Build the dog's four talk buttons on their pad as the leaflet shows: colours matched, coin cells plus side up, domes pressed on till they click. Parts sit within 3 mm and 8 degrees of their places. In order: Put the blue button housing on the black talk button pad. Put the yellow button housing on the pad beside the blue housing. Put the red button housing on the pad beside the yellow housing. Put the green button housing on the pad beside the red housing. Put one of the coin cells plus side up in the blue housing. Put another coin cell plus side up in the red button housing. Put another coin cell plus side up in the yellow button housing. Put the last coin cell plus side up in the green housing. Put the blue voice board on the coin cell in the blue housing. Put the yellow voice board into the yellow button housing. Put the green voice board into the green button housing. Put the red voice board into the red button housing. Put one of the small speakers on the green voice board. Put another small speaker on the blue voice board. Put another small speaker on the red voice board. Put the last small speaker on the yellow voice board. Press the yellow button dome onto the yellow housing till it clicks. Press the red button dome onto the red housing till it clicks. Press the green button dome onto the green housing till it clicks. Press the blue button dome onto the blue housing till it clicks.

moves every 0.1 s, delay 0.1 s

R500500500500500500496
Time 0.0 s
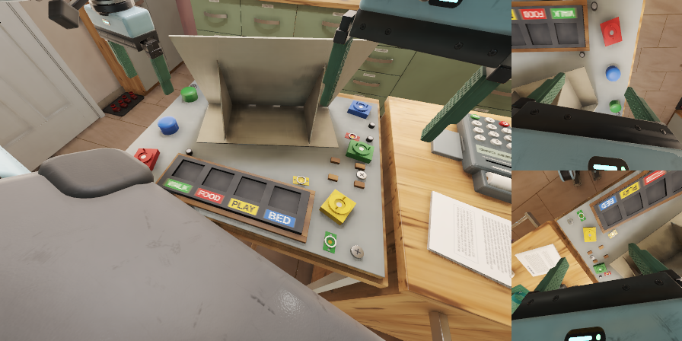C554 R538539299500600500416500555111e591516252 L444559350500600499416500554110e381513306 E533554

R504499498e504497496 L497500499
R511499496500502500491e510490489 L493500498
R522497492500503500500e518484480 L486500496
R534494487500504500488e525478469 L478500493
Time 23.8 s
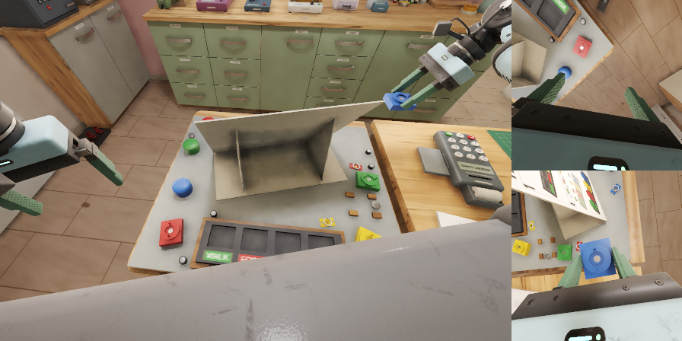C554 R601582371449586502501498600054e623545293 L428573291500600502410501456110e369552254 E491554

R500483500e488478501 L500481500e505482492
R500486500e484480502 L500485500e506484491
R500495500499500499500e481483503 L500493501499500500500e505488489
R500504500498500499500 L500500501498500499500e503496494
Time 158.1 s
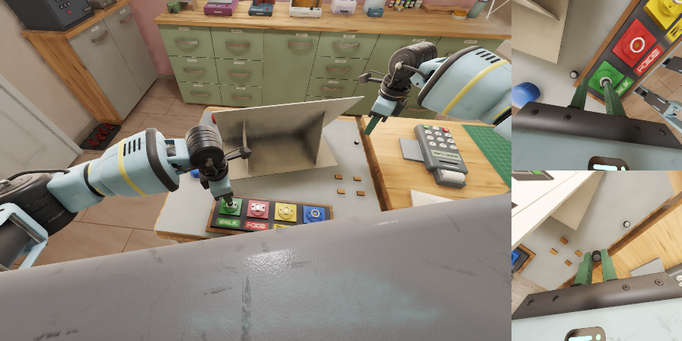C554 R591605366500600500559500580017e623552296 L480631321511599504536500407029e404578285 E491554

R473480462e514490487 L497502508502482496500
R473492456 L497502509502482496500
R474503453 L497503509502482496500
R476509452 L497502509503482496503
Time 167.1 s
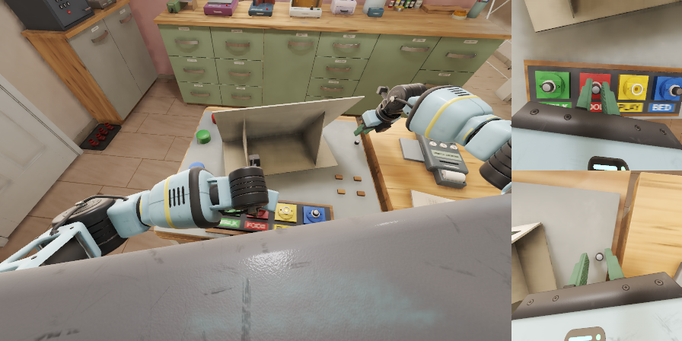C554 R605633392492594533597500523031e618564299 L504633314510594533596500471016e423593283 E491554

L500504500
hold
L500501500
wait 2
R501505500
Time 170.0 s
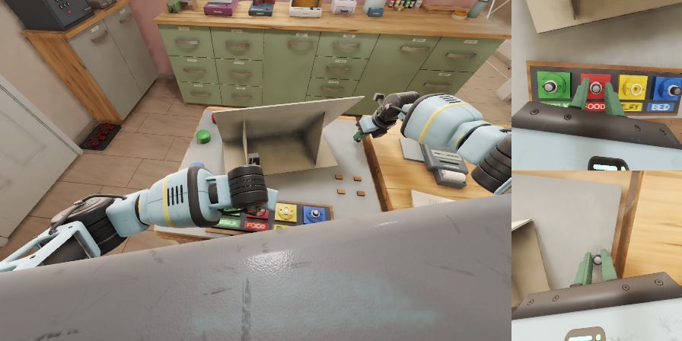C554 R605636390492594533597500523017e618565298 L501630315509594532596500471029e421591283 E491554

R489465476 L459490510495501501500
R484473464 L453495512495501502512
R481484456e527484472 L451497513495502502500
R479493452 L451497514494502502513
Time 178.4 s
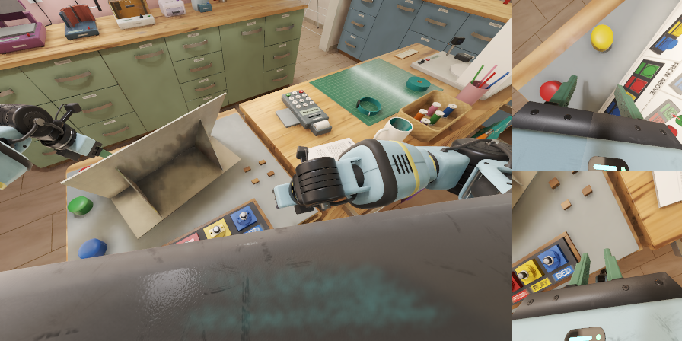C554 R525622313492594534597500523027e605573304 L382622350512594532593501464069e370569256 E491554

B506500455
L500500500 B505501465
B504501476
B502500487
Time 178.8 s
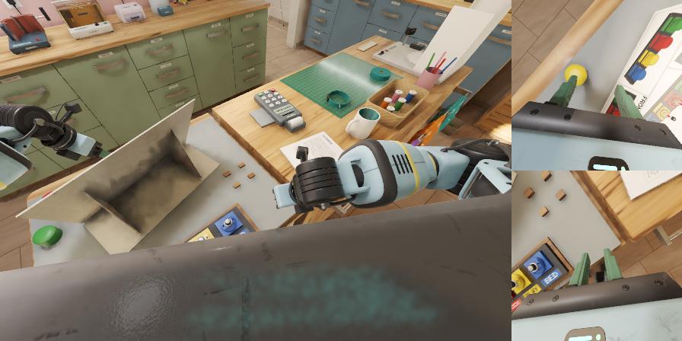C554 R525622314492594534597500523027e605573304 L382622350511594532593501464069e370569256 E491554

hold
hold
hold
hold
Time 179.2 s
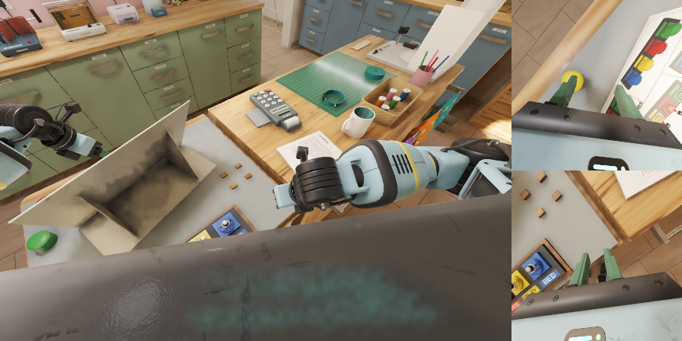C554 R525622314492594534597500523027e605573304 L382622350511594532593501464069e370569256 E491554

hold
hold
hold
L496502501501500500500
L492505502503500499500
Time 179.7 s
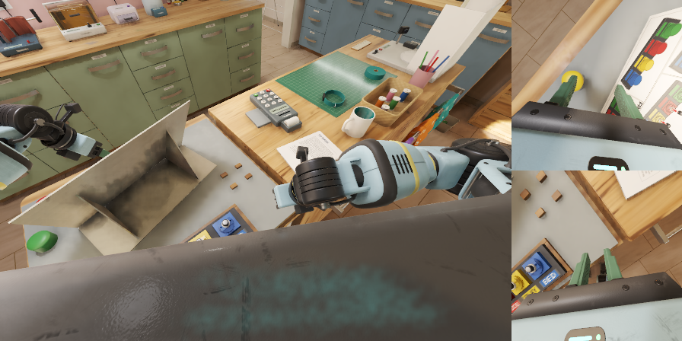C554 R525622314492594534597500523027e605573304 L382622351512594532593501464069e370569256 E491554

L485509502505499498500
L479513503506499497500
L477515504507499497500
L478517505508499497500
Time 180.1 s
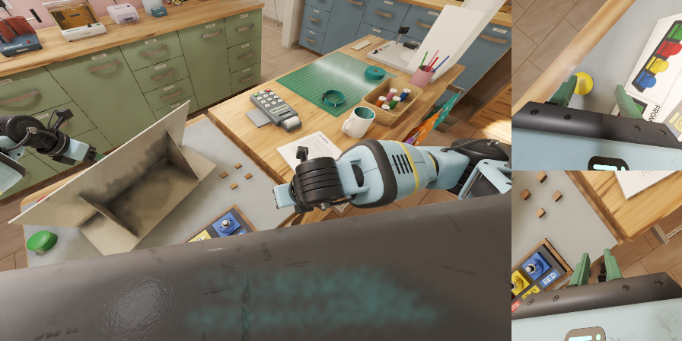C554 R525622314492594534597500523027e605573304 L373628352515590541594500465069e370571253 E491554

L484516503507499498500
L491514502504499498500
L496509501502499499500
L500504501
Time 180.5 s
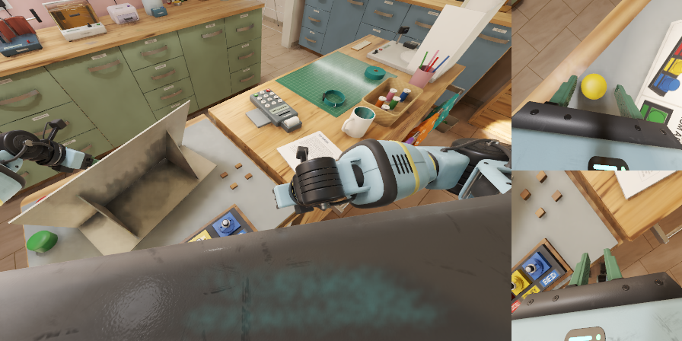C554 R525622314492594534597500523027e605573304 L369634353517587547594500467069e370574252 E491554

hold
L500501500
hold
hold
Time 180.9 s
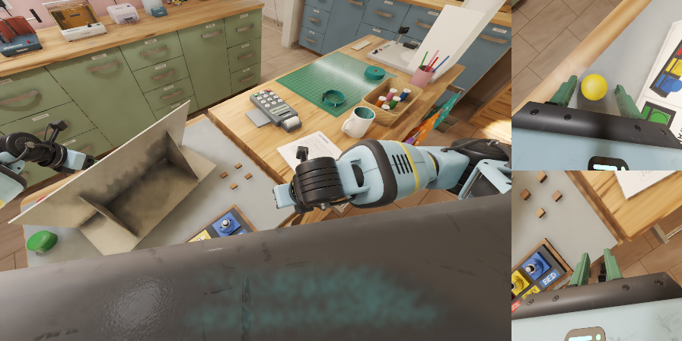C554 R525622314492594534597500523027e605573304 L369634353517587547594500467069e370574252 E491554

hold
hold
hold
L499500499
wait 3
L500504501
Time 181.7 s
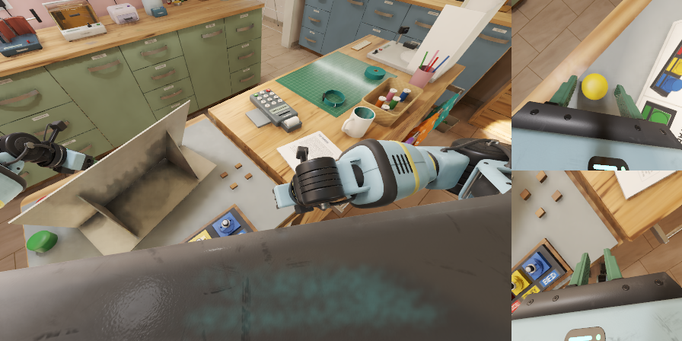C554 R525622314492594534597500523027e605573304 L368634353517587547594500467069e370574251 E491554

L500509501
L500514501
L499515502
L499513501
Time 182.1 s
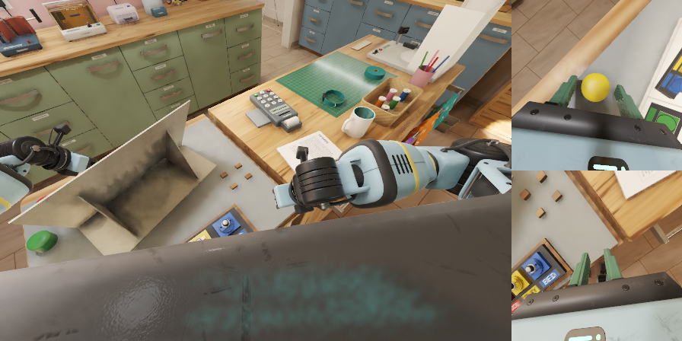C554 R525622314492594534597500523027e605573304 L368639353517587547594500467069e372577253 E491554

L500510500
L500506500
L500503500
hold
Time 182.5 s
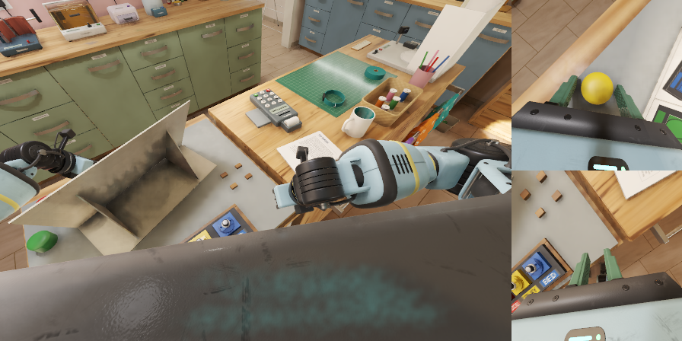C554 R525622314492594534597500523027e605573304 L368642353517587547594500467069e373578253 E491554

hold
L500500500500500500474
hold
hold
hold
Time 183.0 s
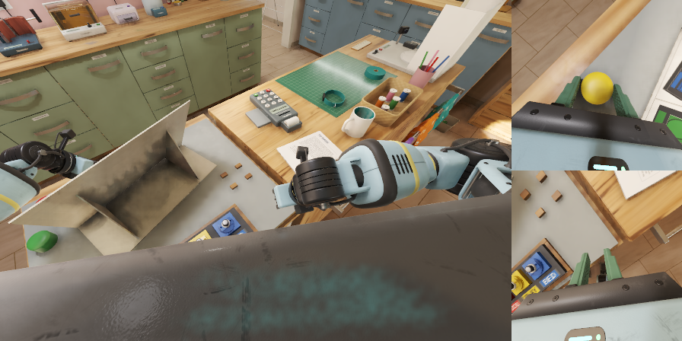C554 R525622314492594534597500523027e605573304 L368642353517587547594500467054e373578253 E491554

hold
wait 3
L500494499500501500500
L499487496500502500500
L496479486500505500500
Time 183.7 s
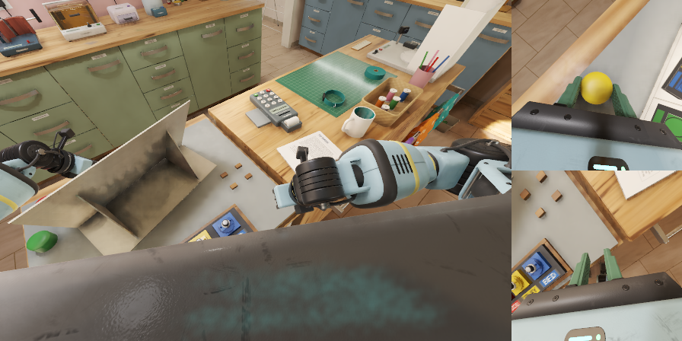C554 R525622314492594534597500523027e605573304 L368640352517587547594500465054e372577252 E491554

L494475475500509500500
L491472466500511500500
L490472463500512500500
L491476466500511500500
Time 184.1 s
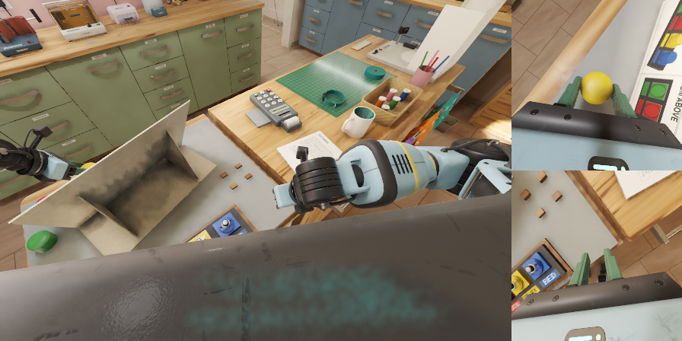C554 R525622314492594534597500523027e605573304 L364628339524587544588501452054e364569240 E491554

L493481472500509499500
L495487481499506499500
L497491489499504500500
L499496494
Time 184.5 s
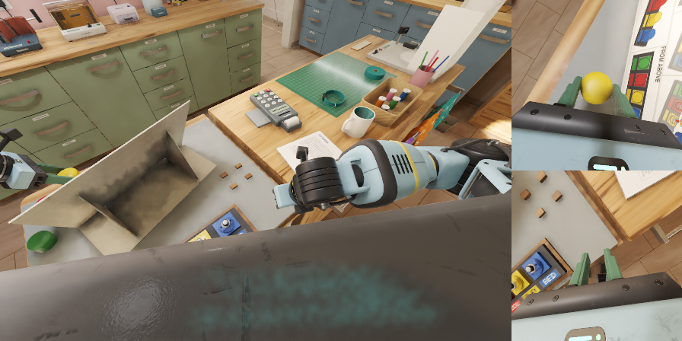C554 R525622314492594534597500523027e605573304 L362622330528587541582500443054e361564232 E491554

hold
hold
hold
B498499505
B494497518
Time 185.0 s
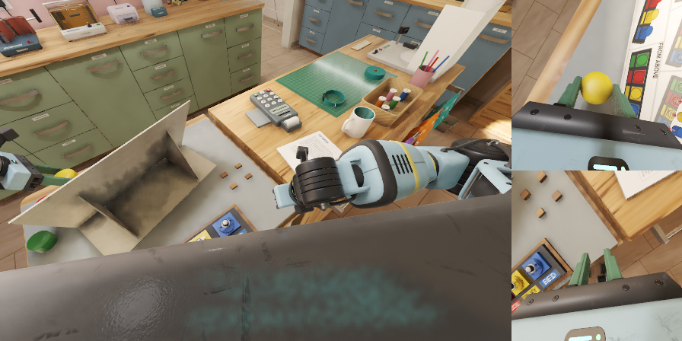C554 R525622314492594534597500523027e605573304 L362621329529587541582500443054e361564231 E491554

B488493535
L500499498501500500500 B483490550
L501498498 B480488559
B479488561
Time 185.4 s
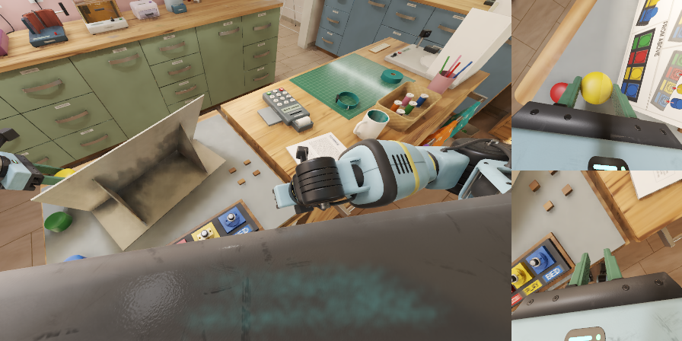C554 R525622314493594534597500523027e604573305 L362621329529587541582500443054e361564227 E491554

B480489556
B485492545
B491495529
B496498511
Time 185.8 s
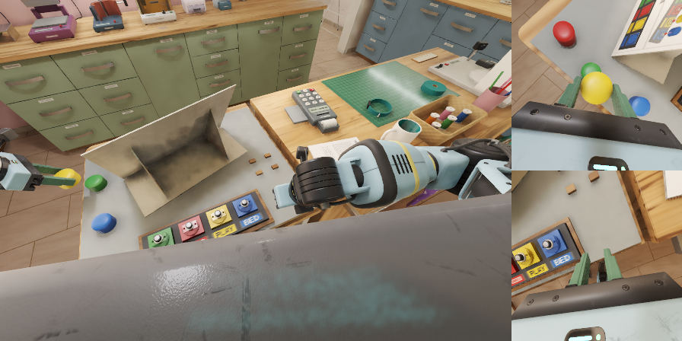C554 R524622314492594534597500523027e605573305 L362621330528586542582500443054e360564231 E491554

hold
hold
hold
hold
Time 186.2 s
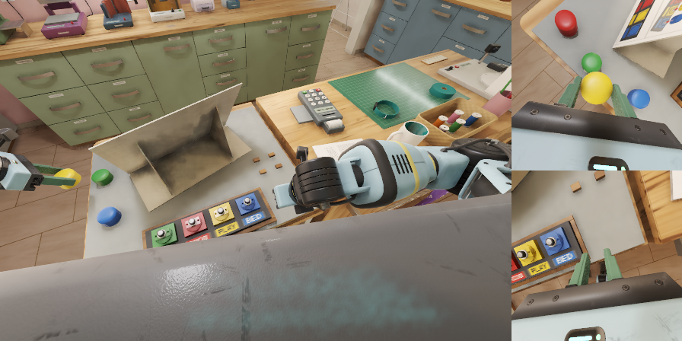C554 R525622313493594534597500523027e605573304 L362621329529587541582500443054e360564232 E491554

R501499499500500500512 L501500499
R504497498497497499500 L506500496500501500500
R508495496494494499524 L514500492500502500500
R512492493492491498500 L525500485500504500500
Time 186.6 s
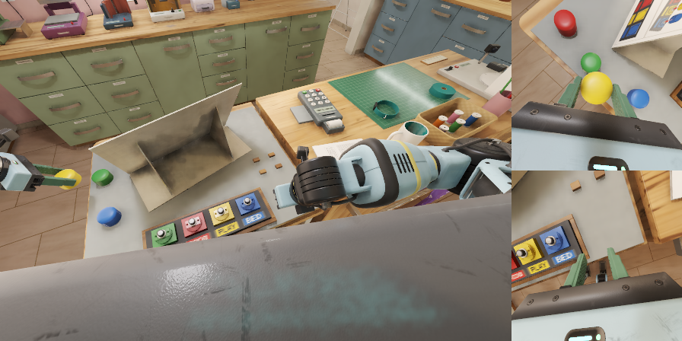C554 R526621313492595530597499526046e608571303 L364621328529587541582500442054e360563230 E491554

R516490491491489496517 L535500479500505500500
R517489491490488496500 L542501475500506500500
R517489491489488496500 L545501473500507499500
R517489491489488495500 L546501472499508499500
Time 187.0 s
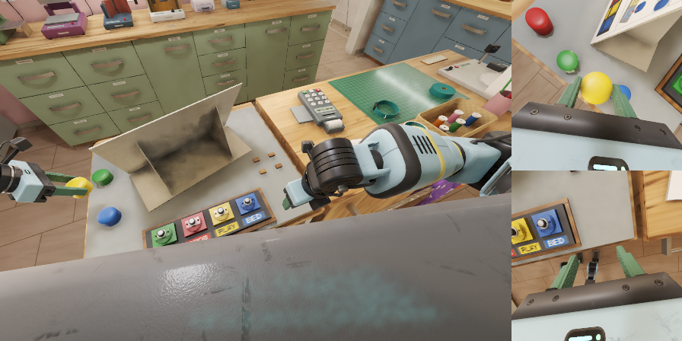C554 R533617309493599515591500542070e614565301 L380622319532587539577501436054e358558221 E491554

R517489491490488495500 L547501472499508500500
R514491493493490495500 L547501473500507500500
R509494496495494496500 L548501475500507499500
R504497498497497498500 L549501479500507499500
